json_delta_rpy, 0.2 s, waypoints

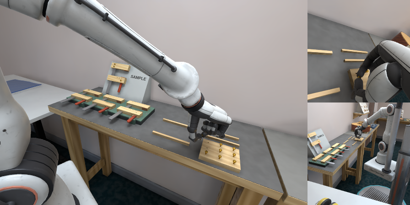R 551 -149 45, 9 -3 -100, 94 -32 10, 0, tips 24 54 153, 26 80 156, 9 64 89, -14 61 79, -31 59 72. Base. Camera 95 -330 392, 65 63 -42, 72 -69 6

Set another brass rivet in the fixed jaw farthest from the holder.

{"arm": {"position": {"x": -7.9, "y": 42.5, "z": 15.5}, "rotation": {"roll": 0.1, "pitch": 0.2, "yaw": 0.1}, "thumb": {"thumb_x": 1.1, "thumb_y": 6.3, "thumb_z": -2.9}, "index": {"index_x": 1.1, "index_y": -6.7, "index_z": -3.1}, "middle": {"middle_x": 0.0, "middle_y": -0.6, "middle_z": 0.6}, "ring": {"ring_x": -0.5, "ring_y": 0.7, "ring_z": -0.4}, "little": {"little_x": 0.9, "little_y": -0.9, "little_z": 0.0}}}
